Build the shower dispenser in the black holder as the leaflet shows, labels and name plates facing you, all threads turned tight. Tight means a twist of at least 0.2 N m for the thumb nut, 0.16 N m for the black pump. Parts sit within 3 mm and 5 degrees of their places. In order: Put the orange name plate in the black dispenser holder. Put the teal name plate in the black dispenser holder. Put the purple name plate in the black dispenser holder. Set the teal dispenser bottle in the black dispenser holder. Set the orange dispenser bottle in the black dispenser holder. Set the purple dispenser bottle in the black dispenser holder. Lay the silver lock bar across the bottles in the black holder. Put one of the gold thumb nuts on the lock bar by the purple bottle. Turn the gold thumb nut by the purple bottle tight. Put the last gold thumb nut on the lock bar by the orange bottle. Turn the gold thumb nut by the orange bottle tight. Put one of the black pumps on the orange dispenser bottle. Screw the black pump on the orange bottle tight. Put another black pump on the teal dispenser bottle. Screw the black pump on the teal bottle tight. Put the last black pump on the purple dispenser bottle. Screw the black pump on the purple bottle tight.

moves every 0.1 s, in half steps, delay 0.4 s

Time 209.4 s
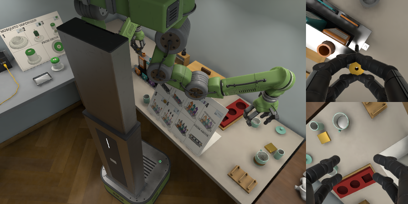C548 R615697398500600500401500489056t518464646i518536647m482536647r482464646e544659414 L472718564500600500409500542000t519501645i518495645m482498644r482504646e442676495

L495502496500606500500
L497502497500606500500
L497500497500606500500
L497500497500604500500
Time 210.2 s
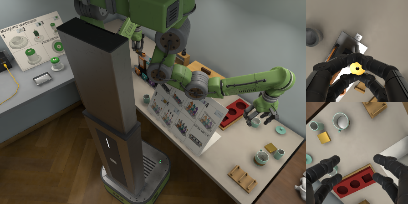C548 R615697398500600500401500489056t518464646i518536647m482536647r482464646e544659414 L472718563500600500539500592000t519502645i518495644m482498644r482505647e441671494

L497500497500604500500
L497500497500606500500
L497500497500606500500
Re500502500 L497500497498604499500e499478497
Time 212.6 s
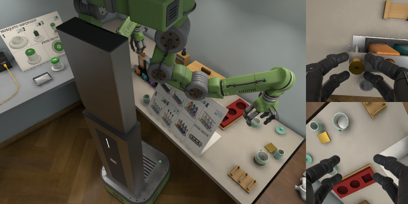C548 R615697398500600500401500489056t518464646i518536647m482536647r482464646e544659414 L472718563500600500573500432025t519520647i518479647m482480647r482519647e441662493

L498500499500390500500
L498500499500390500500
L498500499500388500500
L498500499500388500500
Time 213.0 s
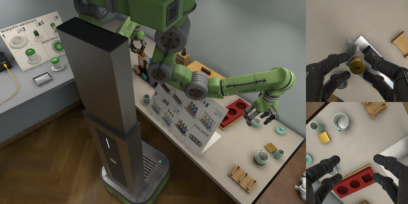C548 R615697397500600500401500489056t518464646i518536647m482536647r482464646e544659414 L472718563500600500600500500023t518519646i518480647m482481647r482519647e441665493

L496498499500390500500
L496498499500390500500
L498500499500390500500
L498500499499388502500
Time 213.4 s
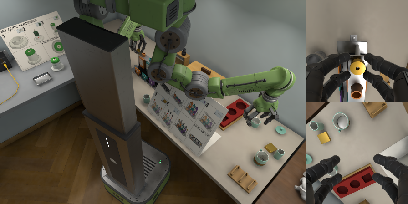C548 R615697398500600500401500489056t518464646i518536647m482536647r482464646e544659414 L472718563500600500568500573023t518519646i518480647m482481647r482519647e441668494

L498500499499388502500
L498498499500390500500
L498498499501390498500
L498500499500390500500
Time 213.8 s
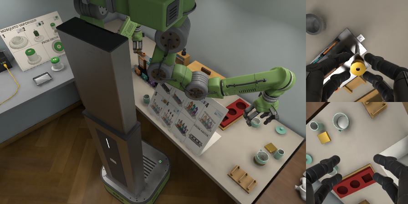C548 R615697397500600500401500489056t518464646i518536647m482536647r482464646e544659414 L472718563500600500493500600023t518519646i518480647m482481647r482519647e441671494

L498500499500390500500
L498500499500390500500
L498498499500388500500
L498498499500388500500
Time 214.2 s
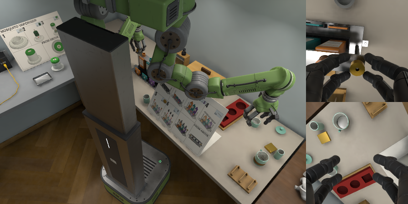C548 R615697398500600500401500489056t518464646i518536647m482536647r482464646e544659414 L472718563500600500422500562023t518519646i518480647m482481647r482519647e442674495

L498498499500390500500
L496500499500390500500
L496500499500390500500
L498498499501388498500
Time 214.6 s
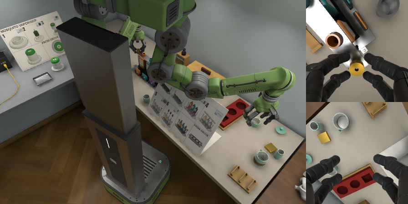C548 R615697398500600500401500489056t518464646i518536647m482536647r482464646e544659414 L472718563499600500401499484023t518519646i518480647m482481647r482519647e442676495

L498498499501388498500
L498500499500390500500
L497500501500390500500
L498498499500396500500
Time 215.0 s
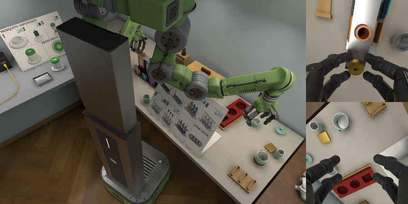C548 R615697398500600500401500489056t518464646i518536647m482536647r482464646e544659414 L472718563499600500444499417023t518519646i518480647m482481647r482519647e442678496

L498498499500434500500
hold
hold
hold
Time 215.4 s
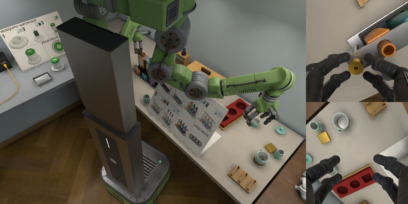C548 R615697398500600500401500489056t518464646i518536647m482536647r482464646e544659414 L472718563500600500522500403023t518519646i518480647m482481647r482519647e442680496

L496500499500496500500t500495500i500506500m500505500r500495500
L496500499500490500500
L498498499500490500500i500506500m500505500r500494500
L498498499500492500500t500495500i500506500m500505500r500494500
L498500499500494500500i500506500m500505500r500494500
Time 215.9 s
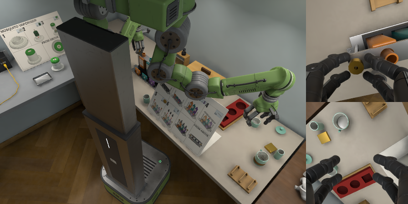C548 R615697397500600500401500489056t518464646i518536647m482536647r482464646e544659414 L472718563500600500540500409023t518519646i518480647m482481647r482519647e442680497

L498500499500496500500t500495500i500507499m500505500r500494500
Lt500495500i500507499m500506500r500494500
L496498499500504500500t500495500i500507499m500505500r500495500
L496498499501506498500t500499500i500504499r500498500
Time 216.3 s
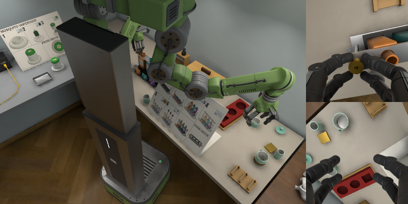C548 R615697398500600500401500489056t518464646i518536647m482536647r482464646e544659414 L472718563500600500546500411011t518514646i518486647m482486647r482513647e443680497

L496500499501508498500t500495497i500510495m500508496r500492496
L497500497500512500500t500491495i500517491m500514492r500485492
L499500497500516500500t500488494i500519490m500517490r500482490
L499498497500530500500t500488494i500520489m500518490r500482490
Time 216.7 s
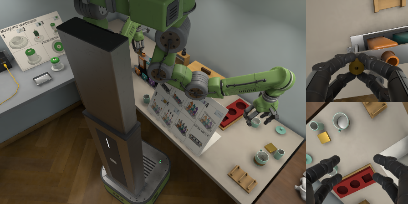C548 R615697398500600500401500489056t518464646i518536647m482536647r482464646e544659414 L472718563500600500547500412002t519509647i518490648m482492647r482507647e443680497

L497498497500550500500i500519490r500481490
L497498497500574500500m500518491
L497498497500594500500
L497498497500604500500
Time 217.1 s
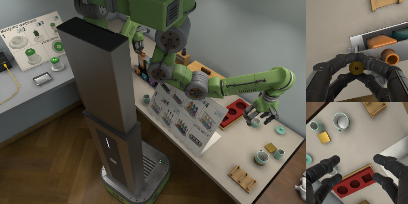C548 R615697398500600500401500489056t518464646i518536647m482536647r482464646e544659414 L472718563500600500539500408000t519505645i518493646m482494646r482505646e442680497

L497498497500608500500
L497498497500608500500
L497498497498606499500
L497498497498606499500
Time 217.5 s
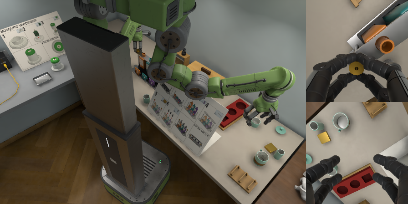C548 R615697398500600500401500489056t518464646i518536647m482536647r482464646e544659414 L472718563500600500490500401000t519505645i518494646m482494646r482504646e442679496

L497498497500606500500
L497498497500606500500
L497498497500606500500
L498498495500606500500
